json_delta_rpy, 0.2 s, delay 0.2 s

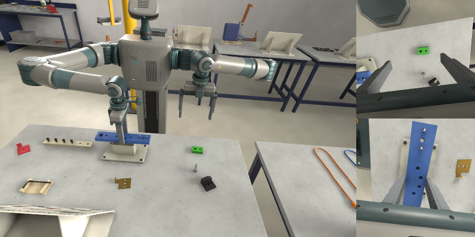R 525 -28 111, 0 0 -100, 100 1 0, 50. L 447 299 209, 0 0 -100, 0 100 0, 128. Base. Camera 1182 224 724, -81 0 -59, -5 100 6

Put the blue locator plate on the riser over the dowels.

{"right": {"position": {"x": -0.1, "y": 0.2, "z": -8.0}, "grip": 0.31}}
